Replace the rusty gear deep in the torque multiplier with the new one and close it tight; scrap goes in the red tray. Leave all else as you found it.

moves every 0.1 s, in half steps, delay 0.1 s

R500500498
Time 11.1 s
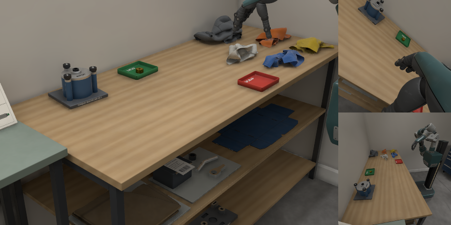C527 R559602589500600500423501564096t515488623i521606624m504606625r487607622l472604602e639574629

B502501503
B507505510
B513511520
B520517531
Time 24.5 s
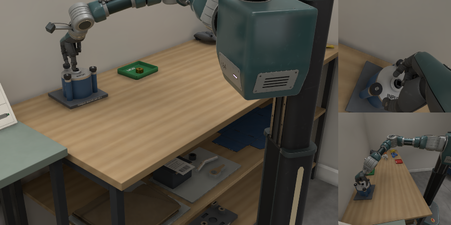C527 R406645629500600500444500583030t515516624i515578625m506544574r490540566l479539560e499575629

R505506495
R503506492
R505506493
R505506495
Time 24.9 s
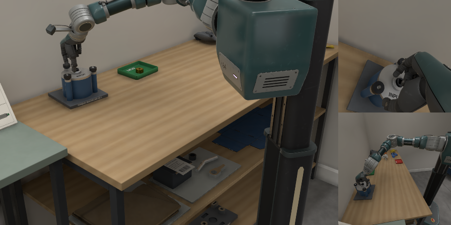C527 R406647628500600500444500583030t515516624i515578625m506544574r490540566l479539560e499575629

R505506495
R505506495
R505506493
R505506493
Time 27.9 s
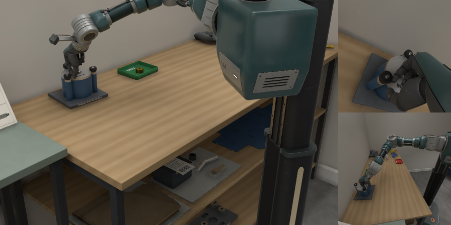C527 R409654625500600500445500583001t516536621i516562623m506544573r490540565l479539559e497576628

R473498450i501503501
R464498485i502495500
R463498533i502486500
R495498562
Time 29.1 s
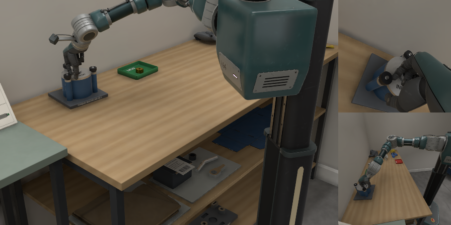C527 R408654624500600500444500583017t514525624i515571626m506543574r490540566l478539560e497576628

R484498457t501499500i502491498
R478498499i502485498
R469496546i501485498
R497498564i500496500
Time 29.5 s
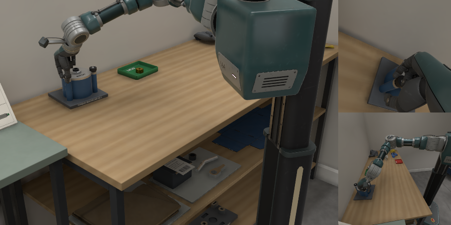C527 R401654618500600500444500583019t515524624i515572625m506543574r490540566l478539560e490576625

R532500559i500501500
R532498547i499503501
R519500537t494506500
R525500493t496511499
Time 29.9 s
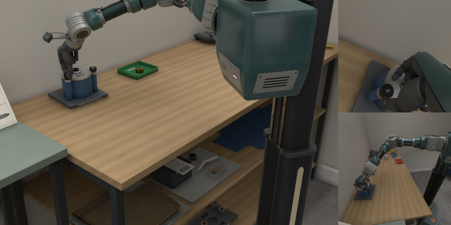C527 R403653630500600499444501583026t517515625i515569625m506544574r490540566l478539560e495577627

R535500448t499508499
R512496431t500501500
R474494438t501499500
R471498449t501498500
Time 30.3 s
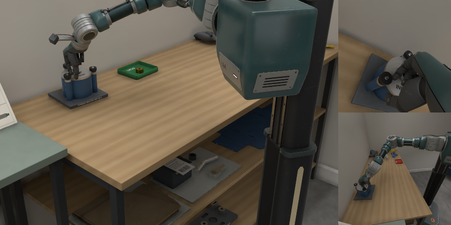C527 R408653624500600500444500583017t514525624i514571626m506544574r490540566l478539560e497577628

R483498459i502491499
R480498499i503485499
R471498546i502486498
R495498564i500496499
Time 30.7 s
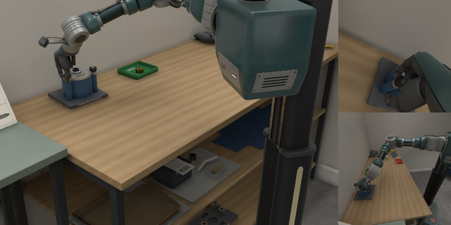C527 R401653618500600500444500583019t515524624i515572626m506543574r490540566l478539560e491576625

R530500559i499501500
R532498547i499503501
R521500537
R527500496t497511499
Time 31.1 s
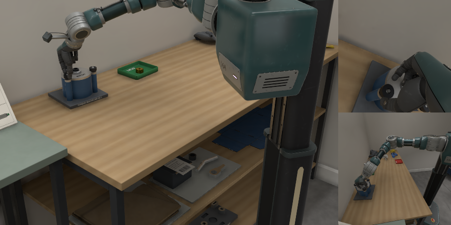C527 R403653629500600499443501582027t517514625i515569625m506543574r490540566l478539560e495577627

R537500449t499509499
R512496431t500502500
R474496438t501499500
R471498449
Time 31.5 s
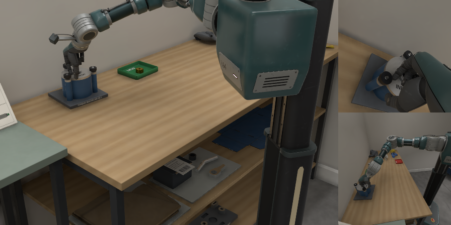C527 R408653624500600500444500583017t514525624i515571626m506544574r490540566l478539560e498577628

R484498457i502491499
R480498499i502485498
R471496546i502485498
R495498566i500496499
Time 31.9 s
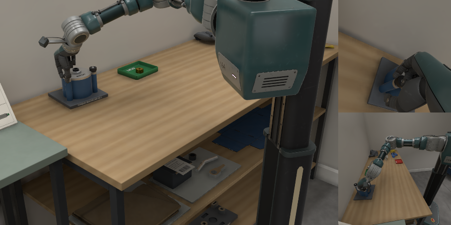C527 R402653617500600500444500583021t515524624i515575626m506543574r490540566l478539560e491577625

R530500559i500501500
R532498547i499503501
R517500537t494506500
R512500498t496511499i500502501
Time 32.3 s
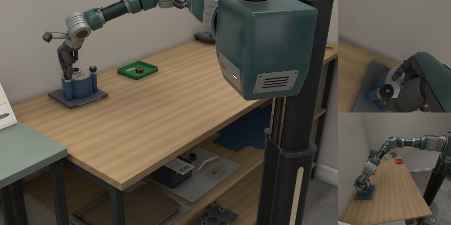C527 R403653630500600499443500583027t518514625i515569625m506544574r490540566l478539560e496578627

R516500460t499509499
R507496452t501503500
R492496471t501499500
R490498486
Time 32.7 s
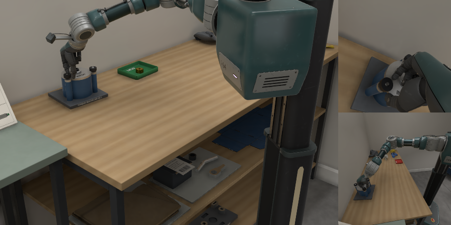C527 R405653626500600500444500583016t514526624i515571626m506544574r490540566l478539560e496578628

hold
hold
hold
R526498502
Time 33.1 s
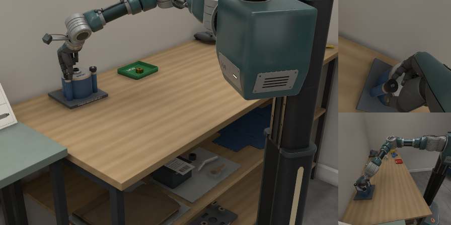C527 R404653625500600500444500583018t514524624i516571626m506544574r490540566l478539560e495578627

R540498500
R513498480
R476498458
R471498449i500498499
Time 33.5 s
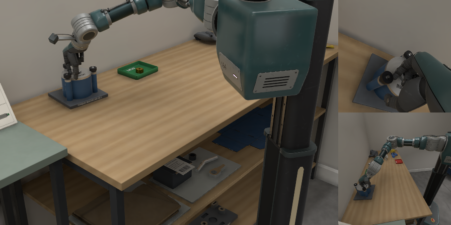C527 R408653624500600500444500583019t514524624i515572626m506544574r490540566l478539560e498578628

R482498457i502491499
R478498499i502485498
R470496544i501485498
R497496564i500496499
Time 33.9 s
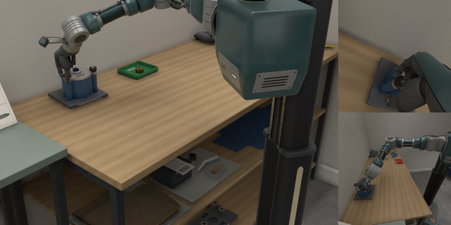C527 R401653618500600500444500583019t514523624i515572625m506544574r490540566l478539560e491578625

R530500559i499501501
R532500547i500503501
R519500537
R525500493t497511499i500501500
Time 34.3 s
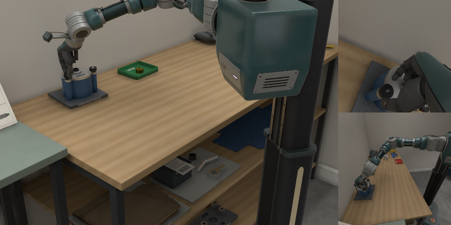C527 R403653630500600500443500583027t517515625i515569625m506543574r490540566l478539560e496578627

R538500447t500508499
R512496431t500502500
R474496438t501499500
R471498449
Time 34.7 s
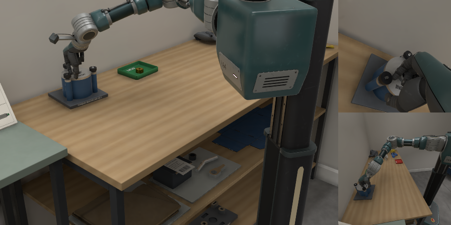C527 R408653624500600500444500583017t514526624i515571625m506544574r490540566l478539560e498578629

R484498457i502491499
R480498499t500499500i502485499e479496491
R470498544i501485498e479492491
R495498566i500495499
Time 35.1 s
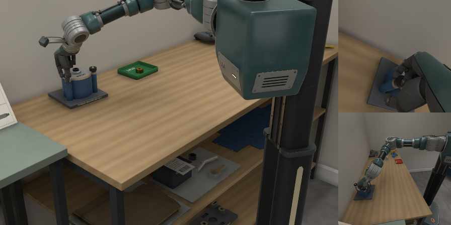C527 R402653618500600500444500583019t515524624i515572625m506543574r490540566l478539560e491578625

R530500561i500501500
R532498547i500503501
R519498537t495507499
R525500493t497511499
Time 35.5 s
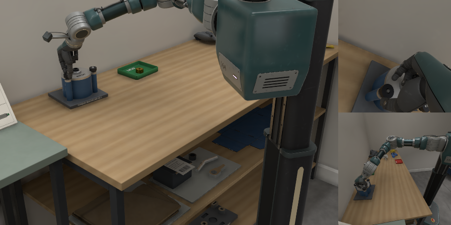C527 R403653630500600499444500583027t517514625i516569625m506544574r490540566l478539560e496578627

R537500449t499508499
R512498431t500502500
R476496438t501499500
R471498449i500499500
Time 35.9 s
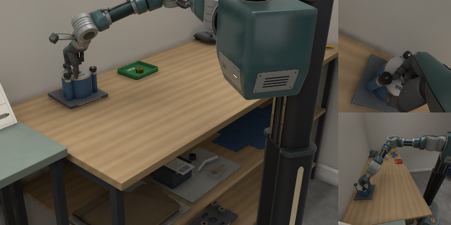C527 R408653624500600500444500583017t514525624i515571626m506544574r490540566l478539560e498578628

R482498457i502491499
R478498499i502485499
R470498544i501485498
R497498564i500496499
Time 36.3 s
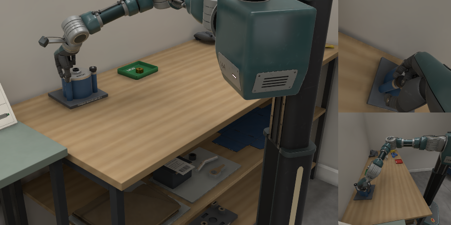C527 R401653618500600500444500583019t515524624i515572626m506544574r490540566l478539560e491578625

R532500559i499501500
R532498547i499503501
R519498537t495506500i500503501
R523498493t497510499
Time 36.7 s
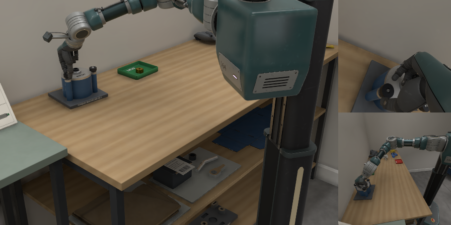C527 R403653630500600500444500583026t517515625i515569625m506544574r490540566l478539560e496578627

R535500448t499508499
R512498431t500502500
R476496438t501499500
R473498450
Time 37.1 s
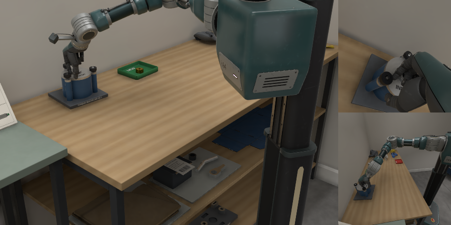C527 R408653624500600500444500583017t514525624i515572626m506544574r490540566l478539560e498578628

R483500459i502490499e473496488
R478498501i502485498e479494491
R470496544i501484498e481498489
R497498564i500495499
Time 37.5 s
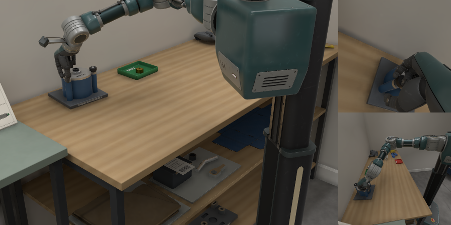C527 R401653618500600500443500582019t515524624i515572625m506544574r490540566l478539560e491578625

R530500559i499501500
R532498549i499504501
R517500539t494506499
R512500498t496511499
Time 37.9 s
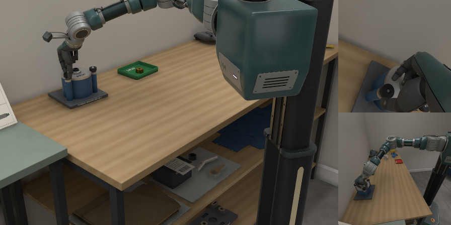C527 R402653628500600499443501582025t519515625i515568625m506544574r490540566l478539560e496578627

R516498458t499509499
R507496452t500503500
R492496471t501499500
R490500486
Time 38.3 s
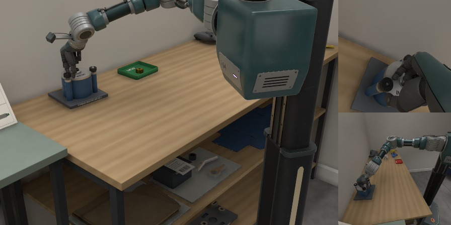C527 R405653626500600500444500583016t514526624i515570625m506544574r490540566l478539560e497578628

hold
hold
hold
Rt500502500i500497500
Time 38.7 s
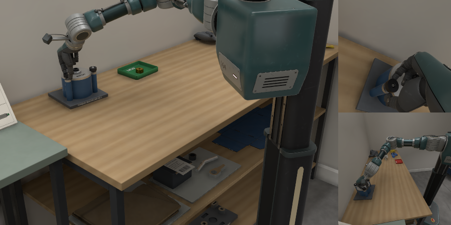C527 R404653625500600500444500583018t514524624i515570625m506544574r490540566l478539560e495578627

Rt500504500i500495500
Ri500495500
Rt500504501i500499500
Rt500504500
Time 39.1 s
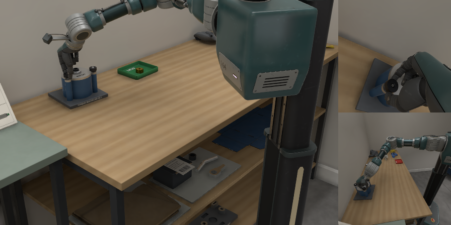C527 R404653625500600500444500583014t515527624i515568626m506543574r490540566l478539560e495578627

Rt501500500i500497499
Rt501506498i501488497m500500499r500500499l500500499
Rt502513496i503481495m500500497r500500497l501500497
Rt502519494i504478493
Rm500500497r500500497l501501497
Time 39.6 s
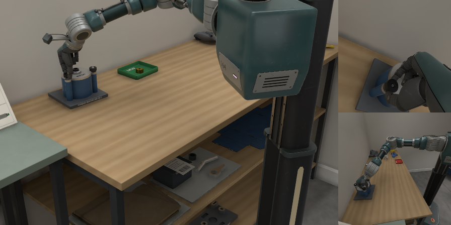C527 R404653625500600500444500583011t515529624i515566625m506544572r490540564l479539558e495578627

Rt502519494m500500497r500500497l501500498
Rm500500497l500500498
Rm500500497r500500497l500500498
R503496496500494500500
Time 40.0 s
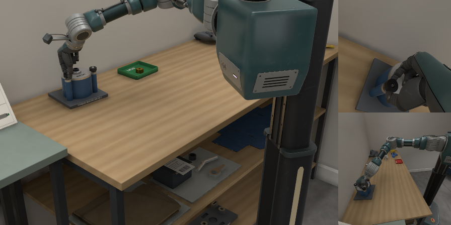C527 R404653625500600500444500583010t515529624i516566625m506544569r490540561l479540555e495578627

R503496496500464500500m500500497r500501497l500501498
R502496498500434500500
R504494499500420500500m500500497r500501498l500501498
R504494499500418500500
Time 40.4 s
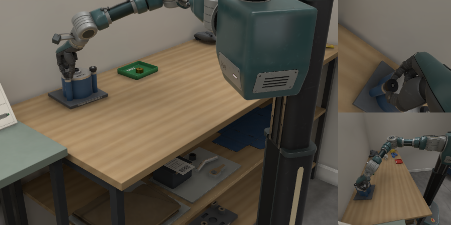C527 R404653625501600500420500560010t514529624i516566625m507544565r490541558l478541553e500578629

R505496497500424500500
R505496497500432502500t503518494i502479493m500501499r500501499l500501499
R505488497498446502500
R504472499498470502500
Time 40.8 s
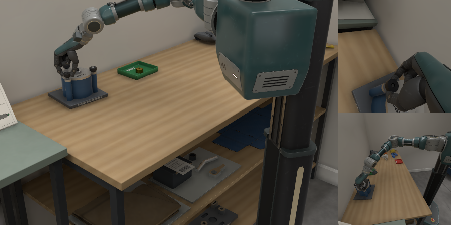C527 R404652625500600500401500511011t515530624i515566625m507544563r490541557l478542551e506578632

R503458496r499502499
R505450497
R510454499500502500500
R528470502500508500500
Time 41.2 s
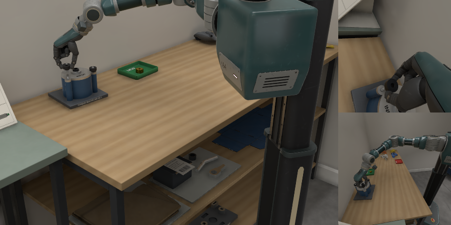C527 R404645624500600500400500503011t516529624i515566625m507545563r490543556l478542551e509578632

R554486504500516500500
R582500505500528500500
R602512508500538500500
R608522507500542498500
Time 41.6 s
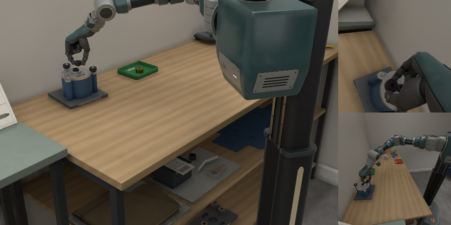C527 R417642626499600500402499518011t516529624i515566625m507545563r490543556l478542551e520577635

R604532507500542498500
R598546506500542500500
R592556507498542500500
R584566506498542500500
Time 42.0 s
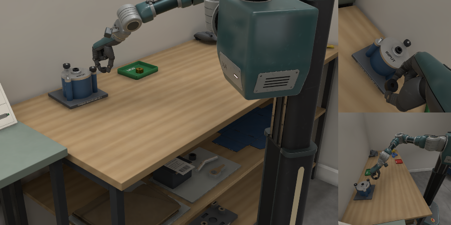C527 R439650628499600500412499548011t516529624i515566625m507545563r490543556l478542551e536575636

R580574505500542500500
R576578505500542500500t500518494
R568578505500540498500
R550576503500536498500
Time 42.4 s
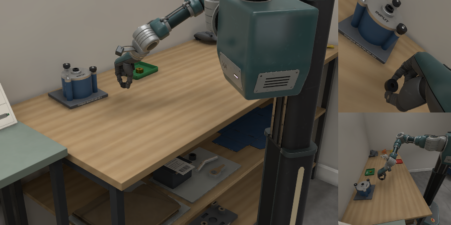C527 R456666630499600500431500573011t516529624i515566625m507545563r490543556l478542551e542576635

R530568500500526500500
R512548500500514500500e498546498
R502528498e506538499
R500510498500500500500
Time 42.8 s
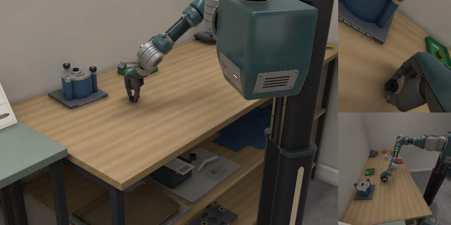C527 R461679630500600499444500583011t515529624i515565625m507545563r490543556l478542551e539581635

hold
R502504498
hold
R500500498500500500500
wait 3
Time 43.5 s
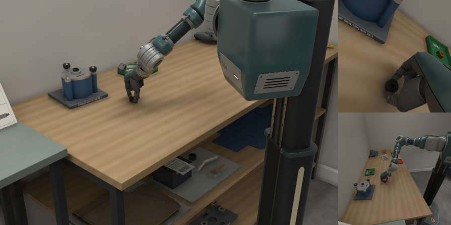C527 R461679630499600500444500583011t515529624i515565625m507545563r490543556l478542551e539582635

Rt500514496i502486496
Rt500504499i501496499
Rt500499500i500501500
Rt500499500i500501500
Rt500498500i500502500
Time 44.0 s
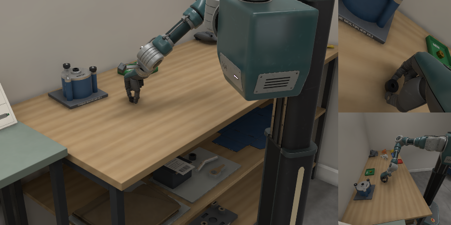C527 R461679630499600500444500583013t515528624i515566625m507545563r490543556l478542551e539582635

Rt500498500i500502500
Rt500494500i500507500m500499502r500499502l500499501
Rt500488500i500513500m500499506r500498504l501498503
Rt500487500i500513500m500498507r501497505l501498506
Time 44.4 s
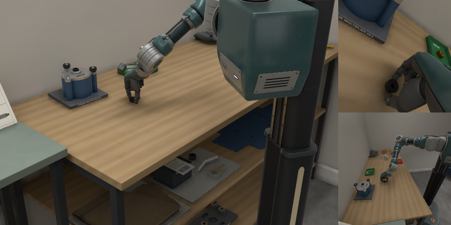C527 R461679630499600500444500583019t515523624i515570625m507544564r490543557l478542551e539582635

Rt500489500i500511500m500499507r500499506l501499503
Rt500496500m500500505l500500502
Rt500502500m500501504r500501503l500500502
Rt501511500i501493500m500501502r500500503l501499503
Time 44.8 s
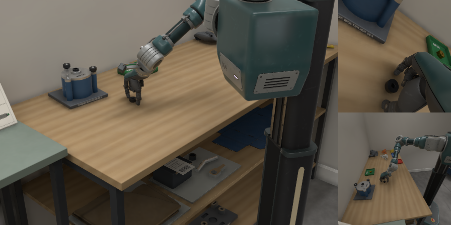C527 R461679630499600500444500583036t515512624i515583625m507543572r490541563l478540556e539582635

Rt501518498i501483498m500501498r500500499l501500501
Rt502522496i502478497m500500497r500500497l501501498
Rt499495501i499502501m500500501r500499501l500500502
Rt499487502i499510502r500499503
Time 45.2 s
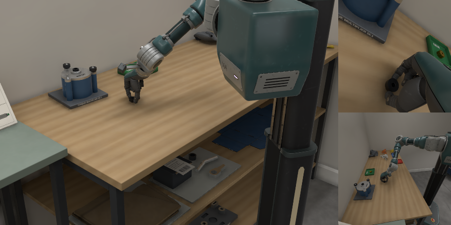C527 R461680630500600500444500583012t516529622i516567624m507544571r490541562l479540556e539582635

R500498498t499484502i499512501r500499503l500499503
Rt500491500i499508500r500500501
Rt500495500i499503500
R500494498t500498500i500499500
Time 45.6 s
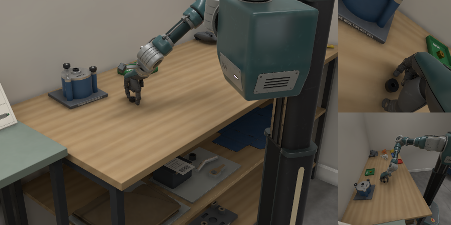C527 R461679630499600500444500583033t515513624i515580625m507544574r490540566l479539560e539582635

R502472498i500497500e508480501
R500446500t500503500
R485428504
R466418509t500503500
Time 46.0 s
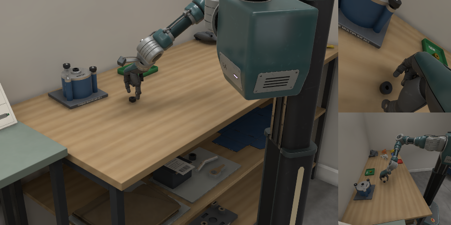C527 R461672631500600500444500583032t515513625i515578625m507544574r490540566l479539560e541579635

R447416515t500502500
R434420521
R424428524e461504505
R419438527e447508503
